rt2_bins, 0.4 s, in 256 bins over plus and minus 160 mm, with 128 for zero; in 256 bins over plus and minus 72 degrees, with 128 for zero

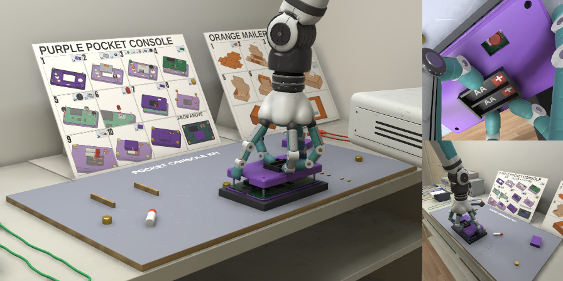R 381 180 65, -1 2 -100, -96 -27 0, 39, tips 0 -29 132, 94 -31 143, 16 22 132, -15 22 133, -92 -30 144. Base. Camera -617 859 424, 86 -45 -25, -46 -89 2

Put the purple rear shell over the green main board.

0 128 128 124 128 128 128 216 128 128 128 128 128 128 129 128 128 127 128 128 128 128 128 128 128 128
